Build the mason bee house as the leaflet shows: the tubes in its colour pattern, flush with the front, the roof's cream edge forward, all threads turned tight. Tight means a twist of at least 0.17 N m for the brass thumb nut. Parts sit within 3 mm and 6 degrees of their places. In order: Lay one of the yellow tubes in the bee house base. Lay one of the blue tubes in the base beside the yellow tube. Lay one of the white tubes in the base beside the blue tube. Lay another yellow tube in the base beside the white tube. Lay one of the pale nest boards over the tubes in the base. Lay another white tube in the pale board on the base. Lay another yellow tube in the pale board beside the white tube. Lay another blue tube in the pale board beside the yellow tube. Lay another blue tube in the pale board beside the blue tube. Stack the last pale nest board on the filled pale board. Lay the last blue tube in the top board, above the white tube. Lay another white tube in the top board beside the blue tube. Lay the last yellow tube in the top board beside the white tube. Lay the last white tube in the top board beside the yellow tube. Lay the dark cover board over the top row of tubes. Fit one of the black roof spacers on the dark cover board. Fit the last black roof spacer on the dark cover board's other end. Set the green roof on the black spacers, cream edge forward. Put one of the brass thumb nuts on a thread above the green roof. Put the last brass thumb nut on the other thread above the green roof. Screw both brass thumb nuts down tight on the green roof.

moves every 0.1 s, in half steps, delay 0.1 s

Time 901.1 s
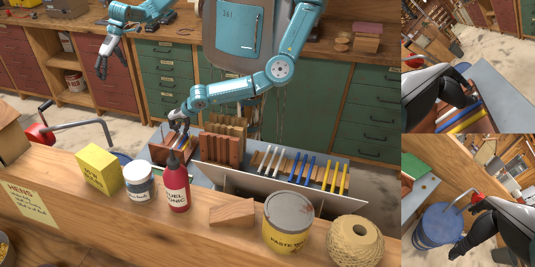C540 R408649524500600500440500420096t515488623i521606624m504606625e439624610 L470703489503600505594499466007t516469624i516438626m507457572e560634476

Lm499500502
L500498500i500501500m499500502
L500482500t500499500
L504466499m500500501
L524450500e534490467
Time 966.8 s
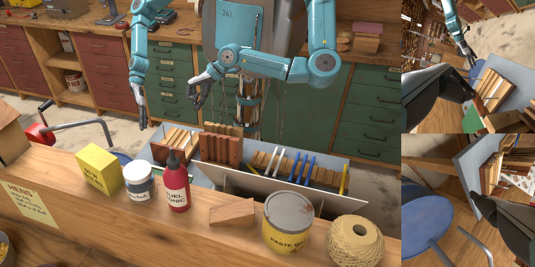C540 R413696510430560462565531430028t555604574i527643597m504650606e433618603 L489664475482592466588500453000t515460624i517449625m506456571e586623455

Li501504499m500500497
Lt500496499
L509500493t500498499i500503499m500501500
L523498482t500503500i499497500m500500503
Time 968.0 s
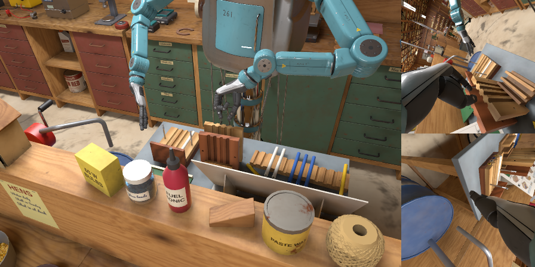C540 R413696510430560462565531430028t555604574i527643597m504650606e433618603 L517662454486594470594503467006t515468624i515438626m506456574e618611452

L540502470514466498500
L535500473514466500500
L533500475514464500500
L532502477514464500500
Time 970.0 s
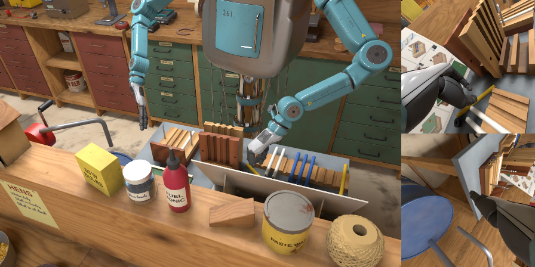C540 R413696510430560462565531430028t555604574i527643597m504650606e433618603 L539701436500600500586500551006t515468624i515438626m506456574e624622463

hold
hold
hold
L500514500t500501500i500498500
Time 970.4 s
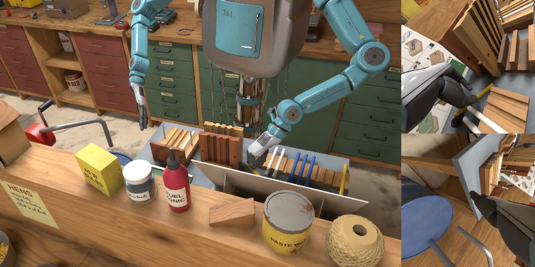C540 R413696510430560462565531430028t555604574i527643597m504650606e433618603 L539702436500600500586500551006t515468624i515438626m506456574e624623464

Rm500499500 L500528498500502500500
Rm500503496 L502532500
L500528500t500501500
L500524500
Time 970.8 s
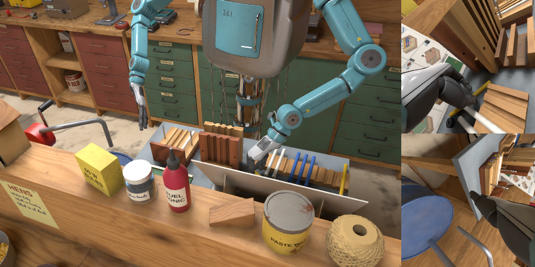C540 R413696510430560462565531430027t555604574i527643597m504649607e433618603 L539708436500600500587500550008t515469624i516437626m506456574e622625465

L500518500
L500510500
L500504500
hold
hold
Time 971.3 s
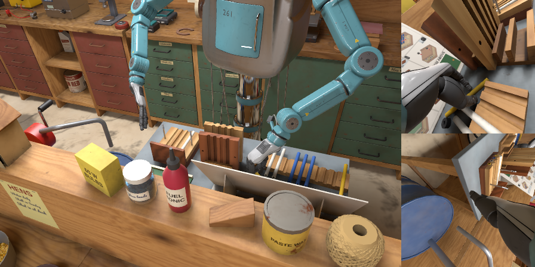C540 R413696510430560462565531430028t555604574i527643597m504650606e433618603 L539710436500600500587501550008t515470624i516437625m506456574e621626465

L502502500t500496500i500504500
L502500500
L502500500500502498500t500496500i500505500
Lt500496500i501506500
L500500500t500496500i501505500
Lt501500500i500502499
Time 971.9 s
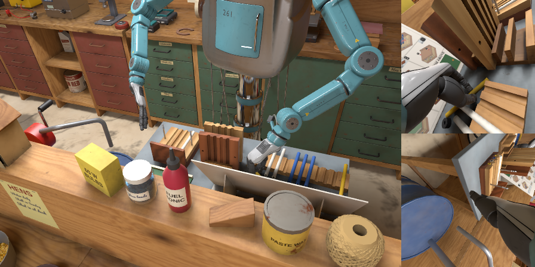C540 R413696510430560462565531430028t555604574i527643597m504650606e433618603 L539710436500600500587500549002t515465624i516442626m506456574e621626465

Lt501496499i501506498m500500499
Lt501491497i502510496m500500497
Lt501488496i502512496
L498496500m500500497
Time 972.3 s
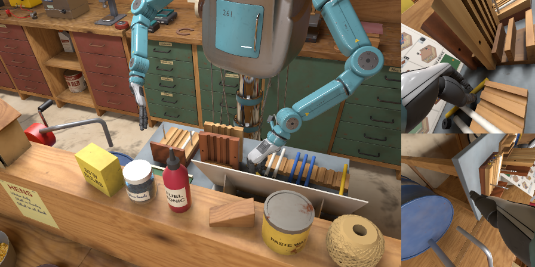C540 R413696510430560462565531430028t555604574i527643597m504650606e433618603 L539710436500600500587500549000t516465624i516443625m506456572e621626465

L496490497t501489496m500500497
L494482497i502511496m500500497
L494478497m500500497
L496474499m500500497
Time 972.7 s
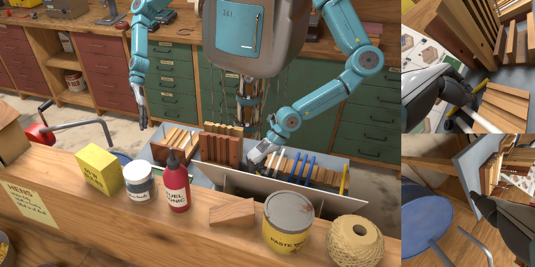C540 R413696510430560462565531430028t555604574i527643597m504650606e433618603 L539708435500600500587500549000t516464624i516444625m506456569e621625464

L498470500
L498470498m500500497
L498476498
L498486500m500500497
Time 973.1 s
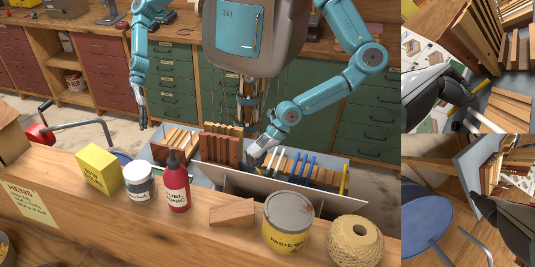C540 R413696510430560462565531430028t555604574i527643597m504650606e433618603 L538702435500600500587500549000t516464624i517444625m506456566e623622463

L500494500
hold
Lm500499499
hold
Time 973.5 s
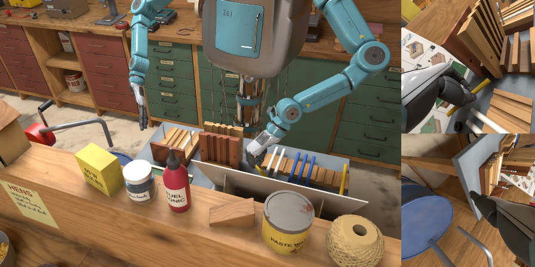C540 R413696510430560462565531430028t555604574i527643597m504650606e433618603 L538700435500600500587500549000t516464624i517444625m507455563e623622462

hold
L502482502
L502458502
L504430503
L503410505
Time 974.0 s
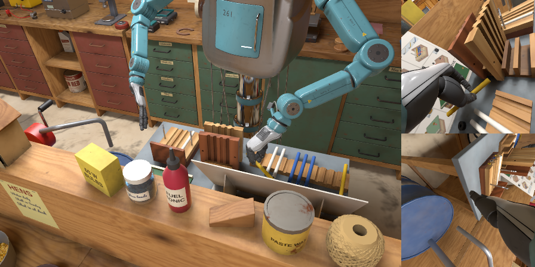C540 R413696510430560462565531430028t555604574i527643597m504650606e433618603 L538692435500600500587500549000t516464624i517444625m507455563e626618461

L505396507
L500392510e522446479
L481400519
L457414529
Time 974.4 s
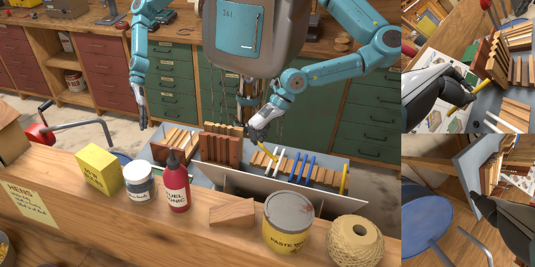C540 R413696510430560462565531430028t555604574i527643597m504650606e433618603 L537670438500600499587500549000t516464624i517444625m507455563e630608457

L430444543502502500500
L410472550502504500500
L404488555500512500500
L405494557500522500500
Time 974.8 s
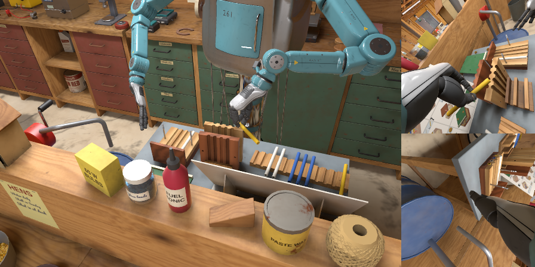C540 R413696510430560462565531430028t555604574i527643597m504650606e433618603 L520661448500600500589500545000t516464624i517444625m507455563e615616454

L414498554502530500500
L425498550502536500500
L435500546502538500500
L442502541502538502500e444496493
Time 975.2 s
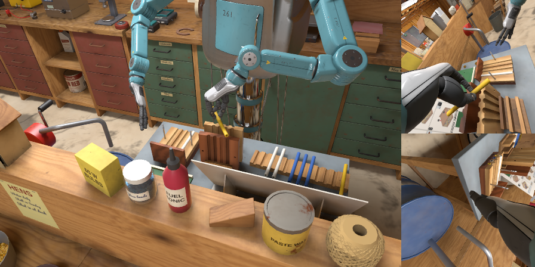C540 R413696510430560462565531430028t555604574i527643597m504650606e433618603 L503661459501600501598499522000t516464624i517444625m507455563e598620453

L443502539502538502500
L443502539502540500500
L444502541502540500500
L445506539502538502500
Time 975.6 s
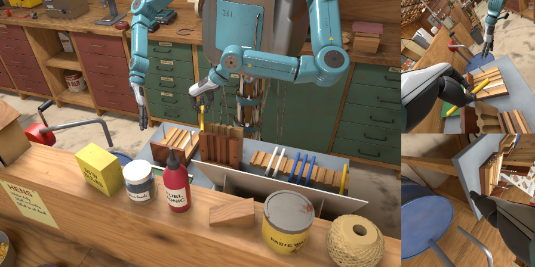C540 R413696510430560462565531430028t555604574i527643597m504650606e433618603 L491662468501600502600499492000t515464624i517444625m507455563e586619452

L443516539502538500500
L442530541502536500500
L445558535502532500500
L455582529502526500500
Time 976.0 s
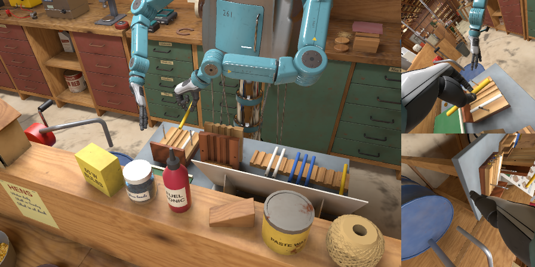C540 R413696510430560462565531430028t555604574i527643597m504650606e433618603 L479669476502600503594499466000t515464624i517444625m507455563e571620456

L471594517500514502500
L485594508
L493576503
Rm500499500 L496550501500500500500
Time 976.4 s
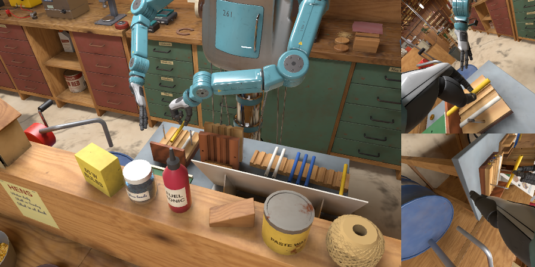C540 R413696510430560462565531430028t555604574i527643597m504650606e433618603 L475688479502600503592500460000t515464624i517444625m507455563e565626464

Rm500503496 L498524500
Rm500504495
L500500500
hold
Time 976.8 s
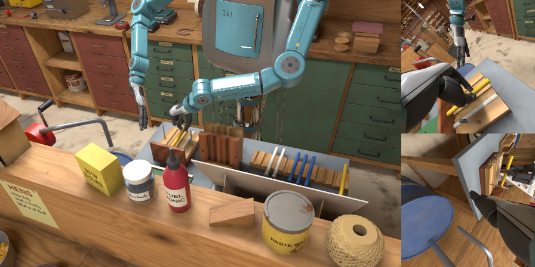C540 R413696510430560462565531430028t555604574i527643597m504650606e433618603 L474691479502600503592500460000t515464624i517444625m507455563e564627465

hold
hold
Rm500499500
Rm500503496
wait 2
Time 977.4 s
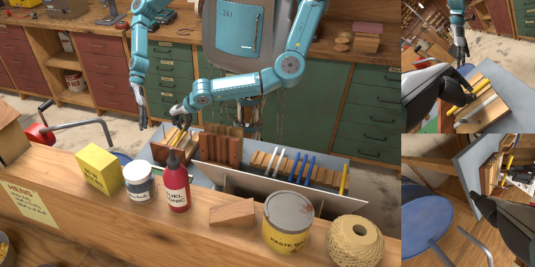C540 R413696510430560462565531430027t555604574i527643597m504649607e433618603 L474691479502600503592500460000t515464624i517444625m507455563e564627465

L497510493502500498500
L494520487507498497500
L494524487507498497500
L496524489504498499500t502489497
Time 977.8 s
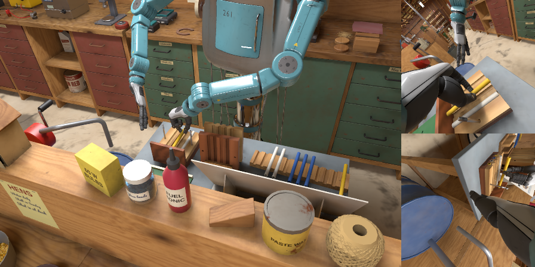C540 R413696510430560462565531430028t555604574i527643597m504650606e433618603 L473694477503600507592500461000t515464624i517444625m507455563e562628467

Rm500499500 L497522495
Rm500503496 L500518498
L500510500500500500500
hold
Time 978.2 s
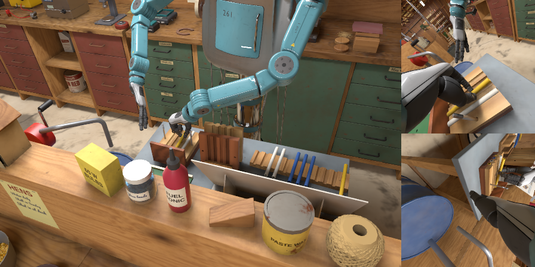C540 R413696510430560462565531430027t555604574i527643597m504649607e433618603 L473698476503600508592500462000t516464624i517444625m507455563e560628469

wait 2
Lt501495498i501506498
Lt499500500i500501500
Lt500501500i500499500
Lt500501500i500498500
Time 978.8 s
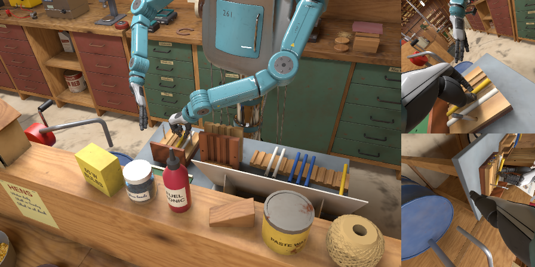C540 R413696510430560462565531430028t555604574i527643597m504650606e433618603 L473698476503600508592500462001t515465624i517443626m507455563e560628469

Lt501502500i500498500
Lt501502500i500497500
Lt500502500i499496500m500500501
Lm500502504
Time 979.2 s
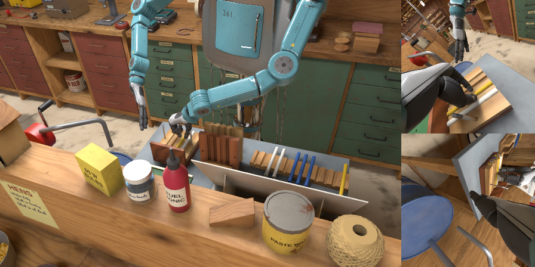C540 R413696510430560462565531430028t555604574i527643597m504650606e433618603 L473698476503600508592500462005t516467624i517440626m507455563e560628469

Lt499501500m500501507
Lm500501505
hold
Lm500500502
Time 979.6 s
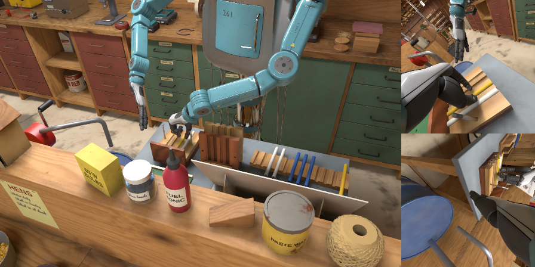C540 R413696510430560462565531430028t555604574i527643597m504650606e433618603 L473698476503600508592500462006t515468624i516437626m507457570e560628469

Lm500500502
Lm500500502
Lm500500502
L500492500t500499500i500501500m500500502
L500474500m500500502
L514456500m500500502
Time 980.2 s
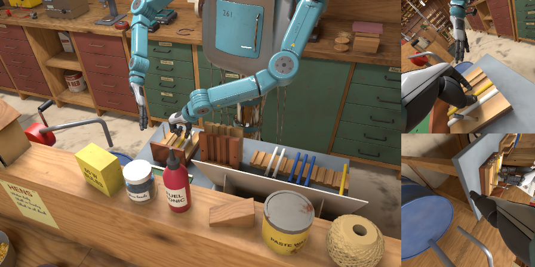C540 R413696510430560462565531430028t555604574i527643597m504650606e433618603 L473695476503600508592500462005t515468624i516438626m507457572e561628468

L540448505e552488458
L571460510
L595486514500502500500
L606506518
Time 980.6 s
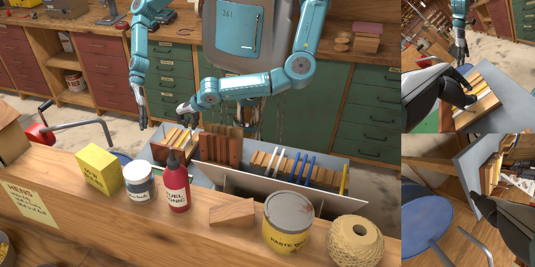C540 R413696510430560462565531430028t555604574i527643597m504650606e433618603 L486687478503600507592500461005t515467624i516438626m507457574e577627460

L608512518500502500500
L611512517498502500500
L609512516
L609512512500502500500
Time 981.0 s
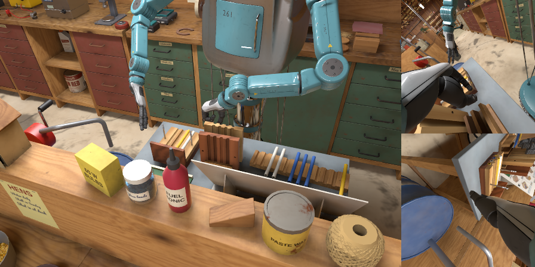C540 R413696510430560462565531430028t555604574i527643597m504650606e433618603 L510690482502600505592500460005t515467624i516438626m507457574e599627458

L609512504500502500500
L608512496498502500500
L608512488498502500500
L607514480
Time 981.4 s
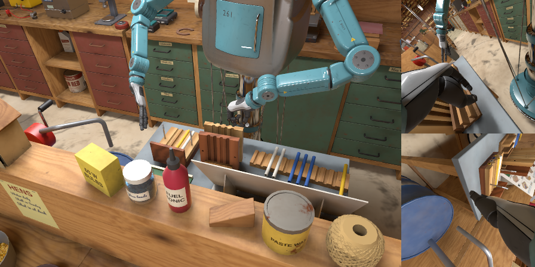C540 R413696510430560462565531430028t555604574i527643597m504650606e433618603 L533692481502600504591500459005t515467624i516438626m507457574e620620459

L604514471498502500500
L602514462498502502500
L599514454498502502500
L593516445
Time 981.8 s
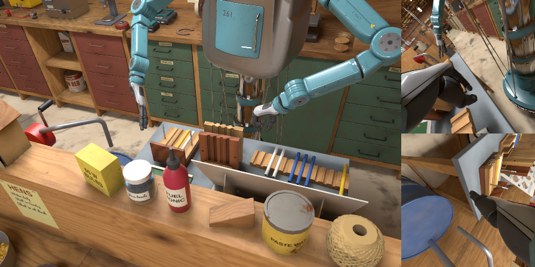C540 R413696510430560462565531430028t555604574i527643597m504650606e433618603 L555695473501600502591500458005t515467624i516438626m507457574e635608461

L588516438498502500500
L582514433
L578512434498502502500
L562510444498502502500
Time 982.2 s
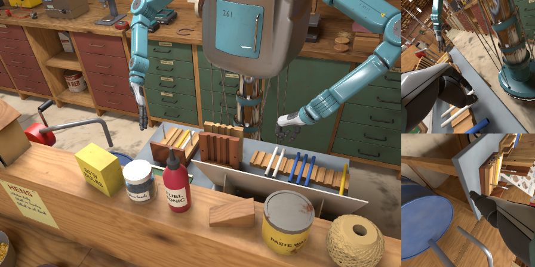C540 R413696510430560462565531430028t555604574i527643597m504650606e433618603 L573698459500600501591500458005t515467624i516438626m507457574e642601463

L545508461
L524506478498502500500
L510502490
L503500496
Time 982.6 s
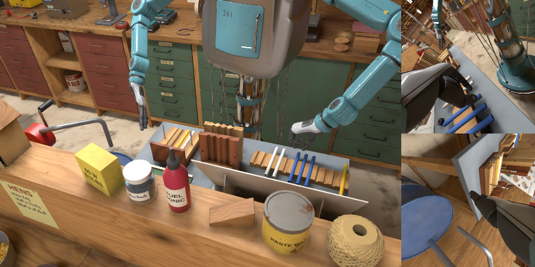C540 R413696510430560462565531430028t555604574i527643597m504650606e433618603 L580699453500600500590500457005t515467624i516438626m507457574e643600464

hold
hold
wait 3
L500512500
L500524502
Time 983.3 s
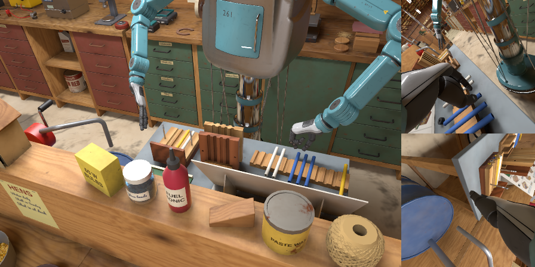C540 R413696510430560462565531430028t555604574i527643597m504650606e433618603 L580700453500600500590500456005t515467624i516438626m507457574e643600464

Rm500499500 L500528502500502500500
Rm500503496 L502528500
L502524500
L500520502t500498500i500504500
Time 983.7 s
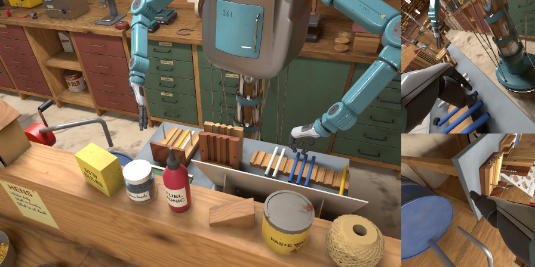C540 R413696510430560462565531430027t555604574i527643597m504648608e433618603 L580706454500600500590500456005t515467624i516438626m507457574e641605464

Lt499496500i500506500
L500504500500502500500t500496500
Lt500499500
Lt501496499i501506498
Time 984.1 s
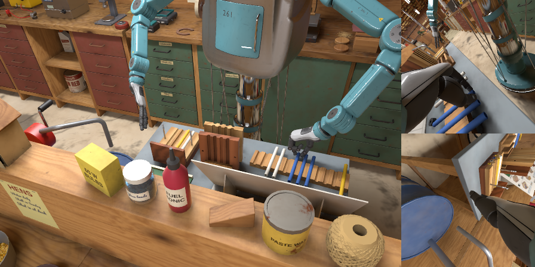C540 R413696510430560462565531430028t555604574i527643597m504650607e433618603 L580708454500600500589500455001t515466625i516442626m507457574e640606464

Lt501491497i502510496m500500497
Lt501488496i502512495
Lt501488496m500500497
L500494500t501487496i502511496m500500497
